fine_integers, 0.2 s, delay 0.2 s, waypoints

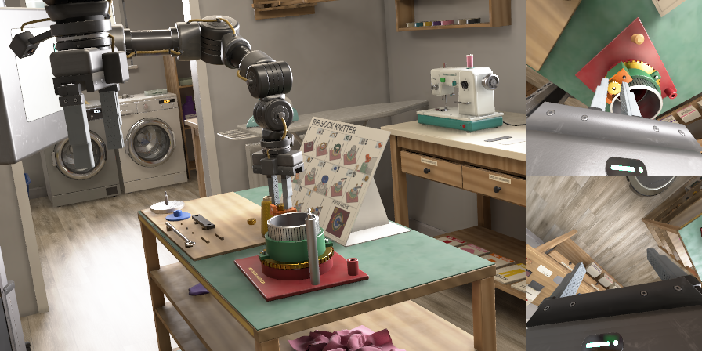R 396 -493 427, 0 0 -100, 0 100 0, 110. L 552 226 145, 0 0 -100, 87 -50 0, 22. Base. Camera 676 -1294 557, -10 97 -22, 99 8 -10
39620,-49350,42686,3,31415,4,11000,55233,22570,14492,-27153,-15712,18,2218,0,0,0

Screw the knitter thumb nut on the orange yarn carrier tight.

39610,-49410,42652,6,31415,2,11000,55307,22744,14478,-29374,-11015,8,0,0,0,-13
